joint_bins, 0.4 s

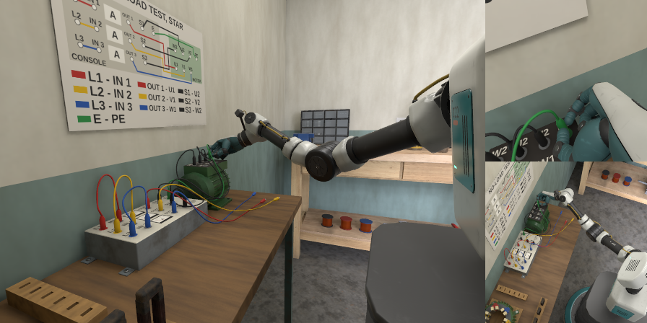R joints 64 26 58 49 -62 29, 757 -365 165, 39 70 -60, 89 -46 5, 1, tips 20 35 107, 19 56 107, 7 45 63, -10 43 56, -22 42 51. Torso joints 246. Base. Camera 176 367 306, 50 -85 -17, -86 -51 -2

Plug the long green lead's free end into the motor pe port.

128 129 133 127 125 132 10 128 108 140 124 146 139 128 128 128 128 128 128 128 128 128 128 128 128 128
